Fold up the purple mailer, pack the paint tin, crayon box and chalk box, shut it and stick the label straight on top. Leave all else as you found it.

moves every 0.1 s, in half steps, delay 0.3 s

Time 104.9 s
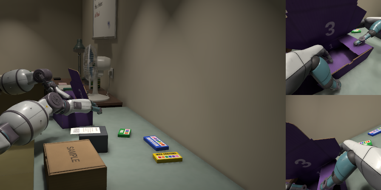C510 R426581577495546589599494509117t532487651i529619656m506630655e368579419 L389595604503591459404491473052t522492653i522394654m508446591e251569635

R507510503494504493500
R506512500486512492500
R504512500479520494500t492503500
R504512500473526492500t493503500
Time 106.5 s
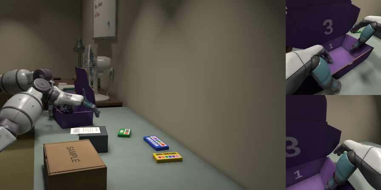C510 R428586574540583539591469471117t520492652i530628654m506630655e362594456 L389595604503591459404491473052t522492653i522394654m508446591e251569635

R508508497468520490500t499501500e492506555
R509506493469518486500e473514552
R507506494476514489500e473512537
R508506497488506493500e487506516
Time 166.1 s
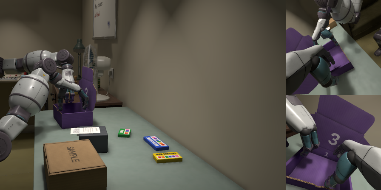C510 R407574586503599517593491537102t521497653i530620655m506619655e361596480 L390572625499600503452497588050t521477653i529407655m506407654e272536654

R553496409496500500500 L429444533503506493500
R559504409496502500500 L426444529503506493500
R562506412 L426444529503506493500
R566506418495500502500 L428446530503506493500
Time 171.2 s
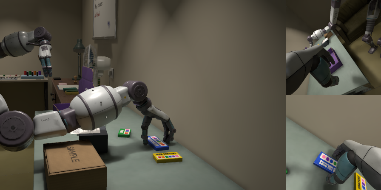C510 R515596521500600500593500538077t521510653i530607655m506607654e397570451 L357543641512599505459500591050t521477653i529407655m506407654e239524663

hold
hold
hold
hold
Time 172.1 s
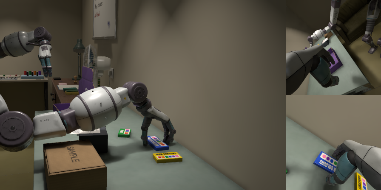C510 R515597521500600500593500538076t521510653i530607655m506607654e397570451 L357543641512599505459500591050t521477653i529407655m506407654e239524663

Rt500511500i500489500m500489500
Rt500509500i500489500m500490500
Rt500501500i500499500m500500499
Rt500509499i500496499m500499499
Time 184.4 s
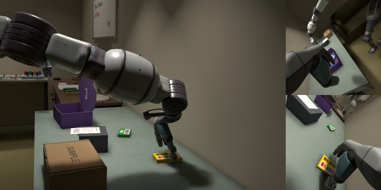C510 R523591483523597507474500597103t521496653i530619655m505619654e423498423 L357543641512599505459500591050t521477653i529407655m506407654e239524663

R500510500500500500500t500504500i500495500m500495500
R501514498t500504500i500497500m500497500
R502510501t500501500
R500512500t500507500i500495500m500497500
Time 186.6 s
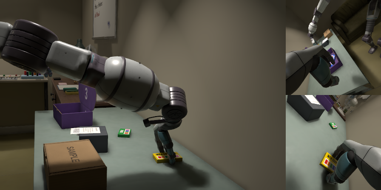C510 R524596483523597506475500597064t522516654i530600655m506600655e424502424 L357543641512599505459500591050t521477653i529407655m506407654e239524663

Rt500501499i500499499m500500499
R500496500t501506499i500498499m500500499
R500476500t501511498i500495499m500499499
R500448500500498500500t501510499
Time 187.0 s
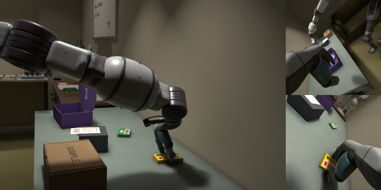C510 R524596483523597506475500597055t521518654i530594655m506594655e424502424 L357543641512599505459500591050t521477653i529407655m506407654e239524663

R497418503500496500500t501511499i500492499m500495499
R492402505500496500500
R470406521500496500500e481456456
R445426537500496500500e477462448
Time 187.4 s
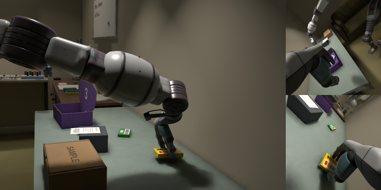C510 R524586483523597506473500596053t522521653i530594654m506594654e422498421 L357543641512599505459500591050t521477653i529407655m506407654e239524663

R426454553500496500500e475472449
R415480559501496503500
R410494561501494503500
R410498561
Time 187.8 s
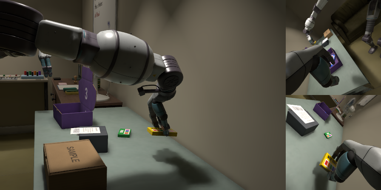C510 R513570490524597506471501596052t522520653i530594654m505592654e418490410 L357543641512599505459500591050t521477653i529407655m506407654e239524663

R409496563502496501500
R409494563502496501500
R409494563502496501500
R409496563501496503500e495494492
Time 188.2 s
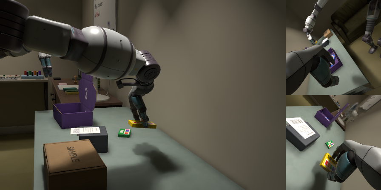C510 R494569503524597507468501595052t522521653i530594654m505592654e413489403 L357543641512599505459500591050t521477653i529407655m506407654e239524663

R410496561501494503500e496494494
R409494563e499496497
R409496563502496501500e500498500
R409494563502496501500e504500506
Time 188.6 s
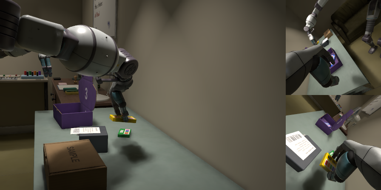C510 R474568516524597507465501594052t522521653i530594654m505592654e411488400 L357543641512599505459500591050t521477653i529407655m506407654e239524663

R410496561501494503500t500510499i499491499m501499500e508500512
R410496561e512500518
R409496563501496503500e515496521
R409496563502496501500e518498526
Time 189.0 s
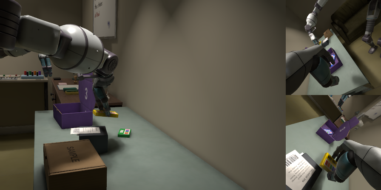C510 R454567529523597508463501593052t522521653i530594654m506591654e412488401 L357543641512599505459500591050t521477653i529407655m506407654e239524663

R410494566502496501500e522496532
R414496567501494503500
R423498577
R432502587500496500500
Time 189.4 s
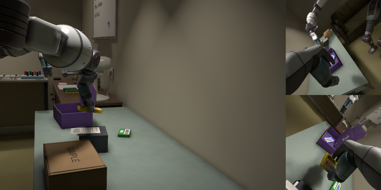C510 R435566543523597509461501592052t521521653i530594655m506591654e416487407 L357542641512599506459500591050t521477653i529407655m506407654e239524663

R444504594500496500500
R453504600502494501500e541500598
R456506601e539494605
R456506601502496501500
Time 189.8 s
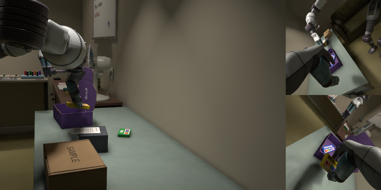C510 R420567561522597509458501591052t521521653i530594655m506591654e424488423 L357543641512599506459500591050t521477653i529407655m506407654e239524663

R456506601500496500500t502510499
R460504598500496500500
R468504582e515504589
R477502560502498501500e508500561
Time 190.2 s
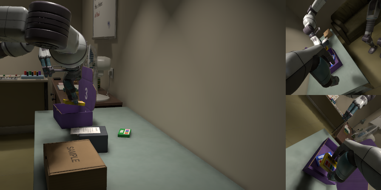C510 R410568582522597510455501589052t521521653i530594655m506591654e431488446 L357543641512599506459500591050t521477653i529407655m506407654e239524663

R488500530e503500531
R495500509
R501498498
hold
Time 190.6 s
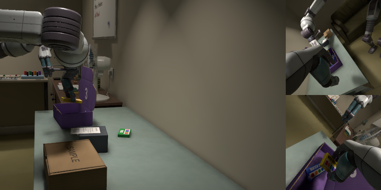C510 R405569596521597510454501589052t522521653i530594655m506591654e434488461 L357543641512599505459500591050t521477653i529407655m506407654e239524663

hold
hold
R499518502503498499500
R502540501
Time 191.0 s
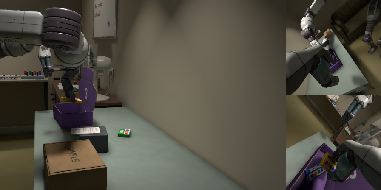C510 R405569596521597511454500589052t522521653i530594655m506591654e434488461 L357543641512599505459500591050t521477653i529407655m506407654e239524663

R502566501
R500576500e499532513
R498570499
R500552500
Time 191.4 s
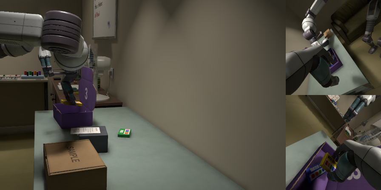C510 R405576596522597512453500588052t522521653i530594655m506591654e433493462 L357542641512599505459500591050t521477653i529407655m506407654e239524663

R500538500
R500528500
R501516498m499500501
hold
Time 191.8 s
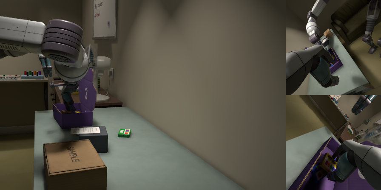C510 R405589596522597512453500588052t522521653i530594655m506591654e433498464 L357543641512599505459500591050t521477653i529407655m506407654e239524663

hold
R500502500
Rt501508499i500493499
R500500500t500503500i500498500
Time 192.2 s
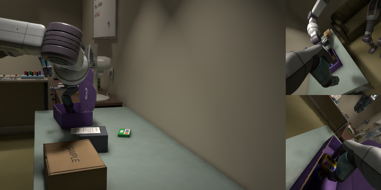C510 R405591596522597512453499588052t522521653i530594655m505592654e433500464 L357543641512599505459500591050t521477653i529407655m506407654e239524663

R500498500t500499500i500501500
Rm500501500
R502494501t500499500i500501500
R502480501t500499500i500501500m500502500
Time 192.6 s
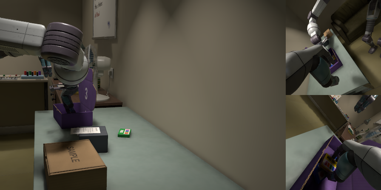C510 R405591596522597512453499588053t522520653i530595655m505592655e433500464 L357543641512599505459500591050t521477653i529407655m506407654e239524663

R500460500t500497500i500503500m500505500
R498434499t500494500i500506500m500509500e503462493
R499414497t500491500i500509500m500511500e502450488
R504404489497498501500t500490500i500511500m501512500
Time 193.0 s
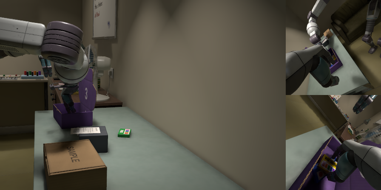C510 R405586596522597512453500588056t522518653i530596655m505594654e433498463 L357543641512599505459500591050t521477653i529407655m506407654e239524663

R510412474497494501500t500489500i500511500m501511500
R524446443497486503500t500489500i500511500m500511500
R536478418495480502500t500489500i500510500m500511500
R543498405494476504500t500493500e484500414
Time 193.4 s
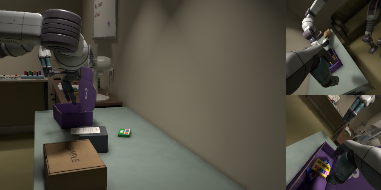C510 R406567593521597512451500587080t521508653i530608655m506608655e433488458 L357543641512599505459500591050t521477653i529407655m506407654e239524663

R542504403494476504500e481504417
R542506403494476504500e478506423
R544506403492476503500e479506434
R551506408492474503500e481506445
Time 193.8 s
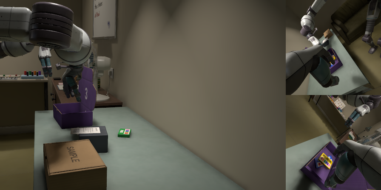C510 R414564574517598512437501578101t521497653i530618655m506619655e430487440 L357543641512599505459500591050t521477653i529407655m506407654e239524663

R560508416492474503500e485506462
R578510436492474503500e494506487
R593510459492474503500e506506517
R600512481492474503500e518506548
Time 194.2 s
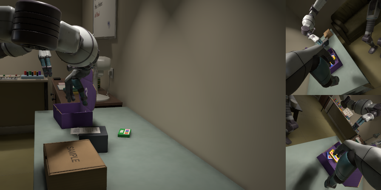C510 R424565555513599511424502564101t521497653i530618655m506619655e426488427 L357542641512599505459500591050t521477653i529407655m506407654e239524663

R605512494490476503500
R607512501491476501500
R607510501493476502500
R605512500493476502500e523506590
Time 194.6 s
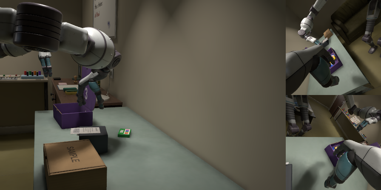C510 R445567550508599509413502549101t521497653i530618655m506619655e428490434 L357543641512599506459500591050t521477653i529407655m506407654e239524663

R605514500493476502500e521504600
R598528502491474501500
R587548502491470501500
R558576501492470499500
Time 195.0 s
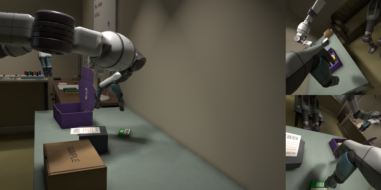C510 R467568550503600507405501532101t521497653i530618655m506619655e432492452 L357543641512599506459500591050t521477653i529407655m506407654e239524663

R527592502492474499500e496542587
R509586499492480499500e494536566
R502564501494486498500e495528547
R500536500496492499500
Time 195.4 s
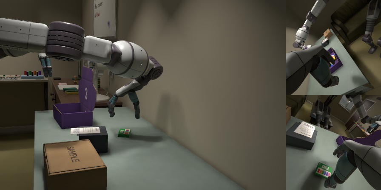C510 R480582550500600503401500511101t521497653i530618655m506619655e433500474 L357543641512599506459500591050t521477653i529407655m506407654e239524663

R500512500
hold
hold
Rt500501500m500498500
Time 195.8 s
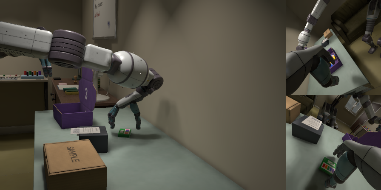C510 R480590550500600501400500505101t521497653i530618655m506619655e432504481 L357543641512599505459500591050t521477653i529407655m506407654e239524663

R501506498t500505500i500496500m500495500
R501510498t500508500i500493500m500492500
R500512500t500510500i500490500m500490500
R500512500t500509500i500491500m500495500
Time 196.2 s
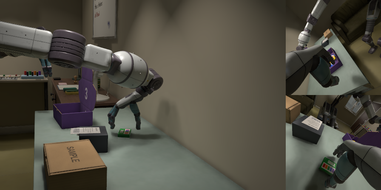C510 R480591550500600500400500505098t522499653i530617655m506617655e432504481 L357543641512599505459500591050t521477653i529407655m506407654e239524663

R500512500t500504500i500497500m500495500
R500510500t500503500i500497500m500497500
R500510500t500501500i500499500m500498500
R500512500t500505500i500496500m500498500
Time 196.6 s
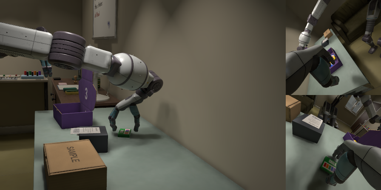C510 R480593550500600500400500505078t522509653i530607655m506609655e432505482 L357543641512599505459500591050t521477653i529407655m506407654e239524663

R500512500t500501500i500499500
R500512500t500502500i500499500
R500512500t500499500i500501500
R500512500
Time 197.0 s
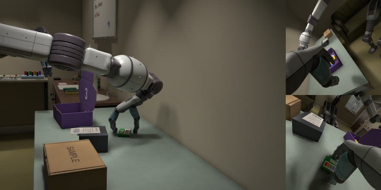C510 R480595550500600500400500505073t522512653i530604655m506606655e431507482 L357543641512599505459500591050t521477653i529407655m506407654e239524663

R500500500
hold
hold
hold
